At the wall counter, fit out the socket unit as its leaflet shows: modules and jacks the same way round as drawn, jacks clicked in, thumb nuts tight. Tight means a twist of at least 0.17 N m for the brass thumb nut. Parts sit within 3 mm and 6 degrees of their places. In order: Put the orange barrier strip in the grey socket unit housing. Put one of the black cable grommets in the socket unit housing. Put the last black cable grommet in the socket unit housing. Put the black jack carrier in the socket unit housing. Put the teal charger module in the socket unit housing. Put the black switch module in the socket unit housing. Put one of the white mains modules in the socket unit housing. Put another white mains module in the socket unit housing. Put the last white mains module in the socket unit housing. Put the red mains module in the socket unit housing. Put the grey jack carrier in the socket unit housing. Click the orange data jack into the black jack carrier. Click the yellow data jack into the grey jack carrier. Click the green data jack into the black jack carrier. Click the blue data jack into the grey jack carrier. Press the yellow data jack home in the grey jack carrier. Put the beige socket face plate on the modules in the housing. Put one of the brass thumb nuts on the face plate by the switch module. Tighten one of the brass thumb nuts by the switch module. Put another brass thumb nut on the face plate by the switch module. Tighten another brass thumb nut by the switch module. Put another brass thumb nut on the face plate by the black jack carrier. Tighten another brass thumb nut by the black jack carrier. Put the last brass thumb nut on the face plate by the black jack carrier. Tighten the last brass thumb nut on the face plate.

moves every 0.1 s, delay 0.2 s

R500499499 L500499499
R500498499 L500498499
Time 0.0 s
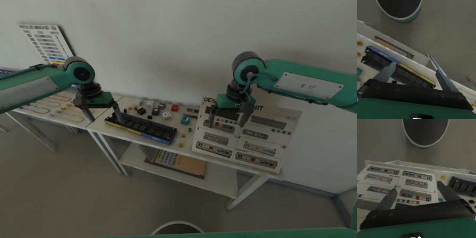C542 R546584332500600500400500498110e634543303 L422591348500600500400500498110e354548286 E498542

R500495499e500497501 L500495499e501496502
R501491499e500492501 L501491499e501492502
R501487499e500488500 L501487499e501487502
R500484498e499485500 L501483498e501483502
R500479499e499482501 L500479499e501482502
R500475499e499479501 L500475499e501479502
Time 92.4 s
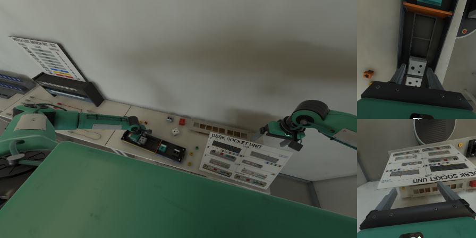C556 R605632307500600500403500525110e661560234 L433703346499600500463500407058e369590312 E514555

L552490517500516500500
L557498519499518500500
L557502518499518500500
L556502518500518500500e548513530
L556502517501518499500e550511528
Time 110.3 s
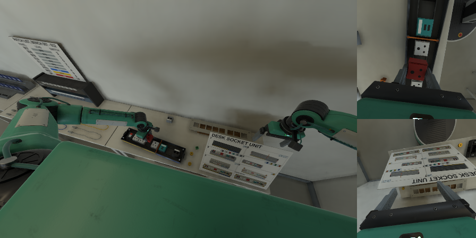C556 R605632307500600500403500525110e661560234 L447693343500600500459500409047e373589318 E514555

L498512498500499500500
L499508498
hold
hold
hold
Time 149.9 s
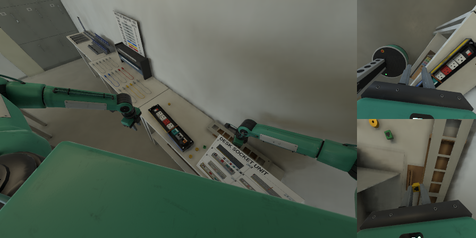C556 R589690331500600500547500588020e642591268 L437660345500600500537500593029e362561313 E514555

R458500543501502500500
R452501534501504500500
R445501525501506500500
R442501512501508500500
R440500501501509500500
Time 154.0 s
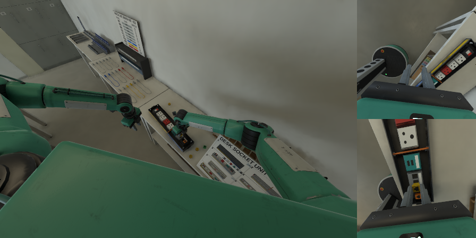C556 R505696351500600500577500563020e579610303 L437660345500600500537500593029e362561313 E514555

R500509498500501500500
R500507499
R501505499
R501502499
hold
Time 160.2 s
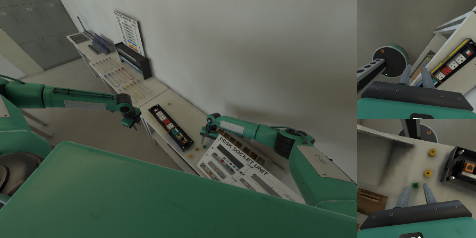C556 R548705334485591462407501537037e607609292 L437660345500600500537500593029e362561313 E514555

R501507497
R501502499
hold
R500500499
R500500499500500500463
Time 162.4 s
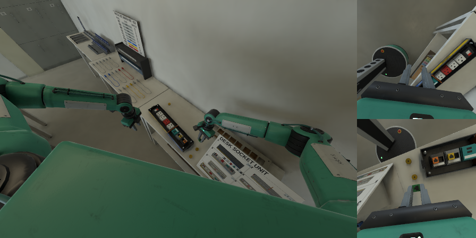C556 R536688337481597483449505586020e615601292 L437660345500600500537500593029e362561313 E514555

R473499507506543502500
R472499506506543504500
R472499507506543507500
R473499506505541509500
R476499505504537510500
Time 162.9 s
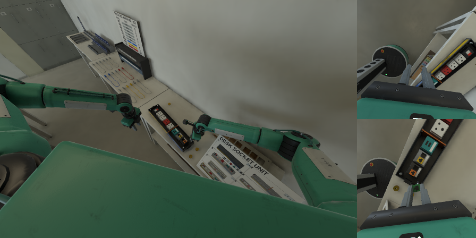C556 R521688341477597510526496597020e611609290 L437660345500600500537500593029e362561313 E514555

R480498505504531509500
R487498503503520507500
R494499501502511504500
hold
hold
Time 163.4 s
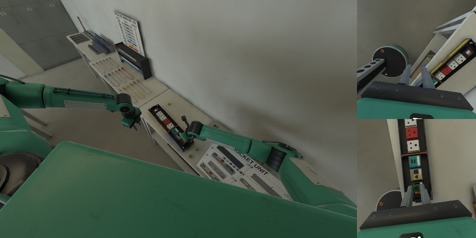C556 R509688345475592531576499565020e604622283 L437660345500600500537500593029e362561313 E514555

hold
R500499499e501493507
Re503482516
Re503473523
Re503470524
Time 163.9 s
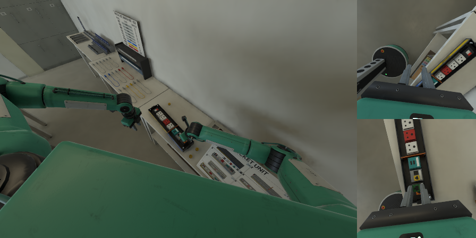C556 R509688345475591533579499562020e603622283 L437660345500600500537500593029e362561313 E514555

Re501468525
Re498468524
Re496468523
R502499499e496476517
Re498488508
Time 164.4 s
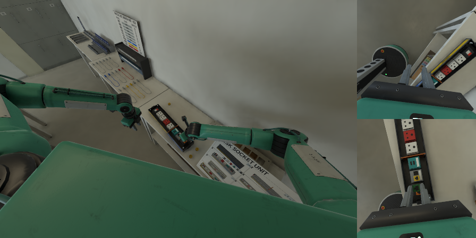C556 R509688345475591533578499562020e604607295 L437660345500600500537500593029e362561313 E514555

R501499498
hold
hold
R500500499
R500505499
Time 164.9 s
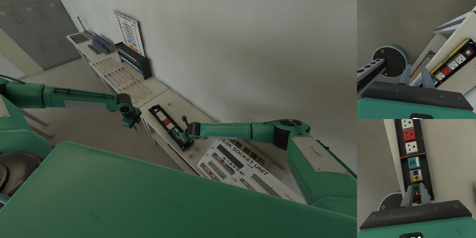C556 R509688345475591532578500562020e604601299 L437660345500600500537500593029e362561313 E514555

R501510499500500501500
R501513499
R501513498
R500510498
R501507499
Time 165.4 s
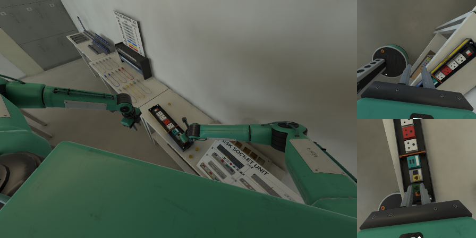C556 R509693345474591532578500562020e603603298 L437660345500600500537500593029e362561313 E514555

R501504499
hold
hold
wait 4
R501505499
R501511500
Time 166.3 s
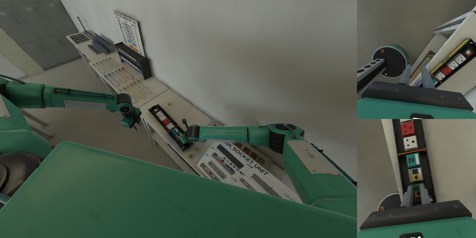C556 R509696345474591532578500562020e602605298 L437660345500600500537500593029e362561313 E514555

R500512499
R500507499e496502501
R500503499e497500502
Re498499501
hold
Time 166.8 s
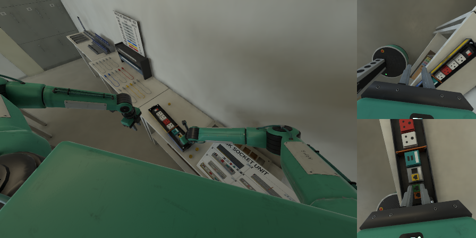C556 R509700345474591532578500562020e600607297 L437660345500600500537500593029e362560313 E514555

R501499498
hold
R501502499
R500505499
R500507499
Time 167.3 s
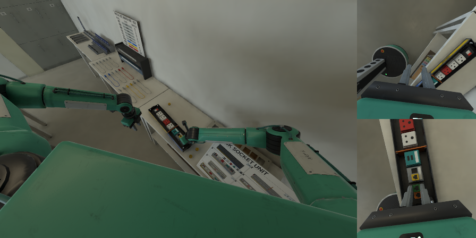C556 R509701345474591532578500562020e600607297 L437660345500600500537500593029e362561313 E514555

R501508499
R501507499
R501508498
R501509498
hold
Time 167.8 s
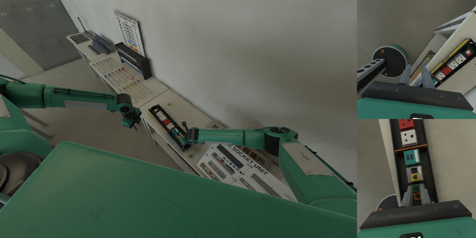C556 R509703346474591533578500562020e599609297 L437660346500600500537500593029e362561314 E514555

hold
R501505499
R501503499
R501501499
R501500499500500500510
R501499499500500500509
hold
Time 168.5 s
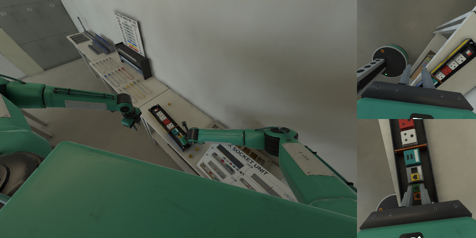C556 R509703346474591532578501562020e599609296 L437660346500600500537500593029e362561313 E514555

hold
hold
hold
R501490499
R503480499499502500508e506488505
R513474503496509501500e513484504
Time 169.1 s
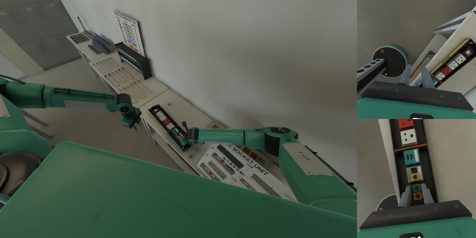C556 R509703345474591532578501562029e599609296 L437660345500600500537500593029e362561313 E514555

R526475506492517502500e519485500
R543484511486529503500e523490494
R554496514483538504500e521496490
R560502516483543503500
R561502517483544501500
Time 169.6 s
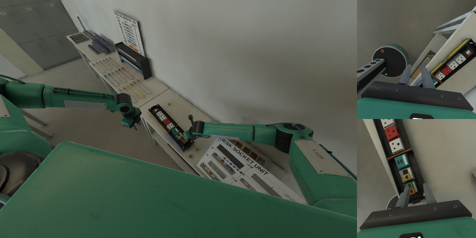C556 R519692348479594527591509540037e608603296 L437660345500600500537500593029e362560313 E514555

R559502516485543499500
R560502514486543497500
R563502505488541496500
R563501494491536496500e519494489
R561501478494527496500
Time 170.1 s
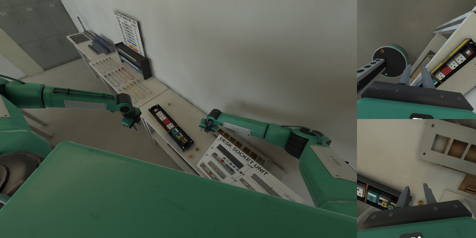C556 R551694357492599510591511459037e616603290 L437660345500600500537500593029e362561313 E514555

R555500465496517497500
R548501455498508498500
R543500450499503499500
R541501447
R540501447
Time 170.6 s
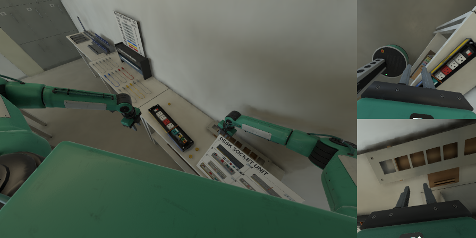C556 R580695345500600501565501424037e632599277 L437660345500600500537500593029e362561313 E514555

R540501448
R539501448e527483456
R539501448e524481457
R540501447
R538501449
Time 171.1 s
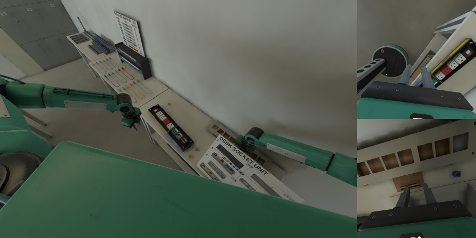C556 R601695318500600500565500424037e649593253 L437660346500600500537500593029e362561313 E514555

R537502450
R528510463
R518518475
R507517489
R503511497
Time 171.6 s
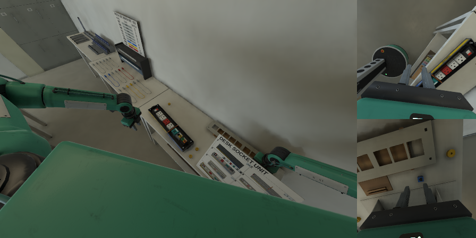C556 R620698293500600500565500424037e657584231 L437660346500600500537500593029e362561314 E514555

R500505499
hold
R499499499
hold
hold
